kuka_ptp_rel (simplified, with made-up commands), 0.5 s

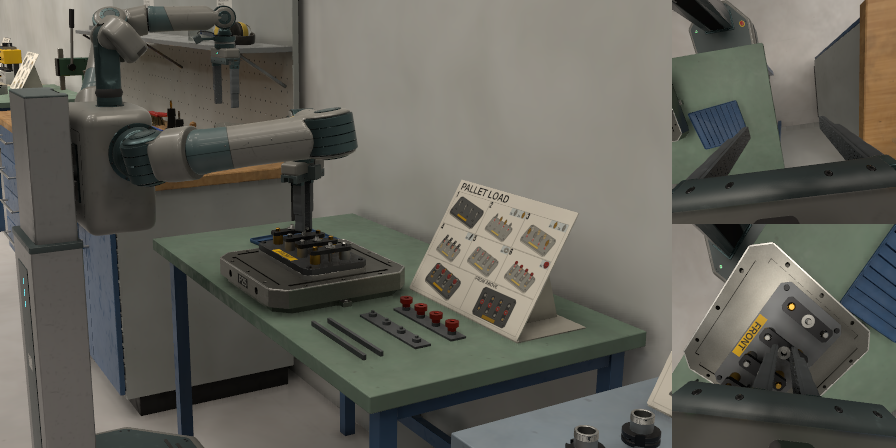R joints 104 47 -99 128 -82 86 -41, 473 -206 150, 0 0 -100, 86 51 0, 22. L joints -22 132 29 89 128 -91 18, 540 468 394, 0 0 -100, 0 100 0, 128. Torso joints 625. Base. Camera -513 -2217 703, 46 86 -24, 88 -47 0

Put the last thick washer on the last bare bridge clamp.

R: PTP_REL {A1 -1.01, A2 0.07, A3 -0.39, A4 0.10, A5 -1.25, A6 -0.48, A7 0.08}
R: GRIP(0.2)
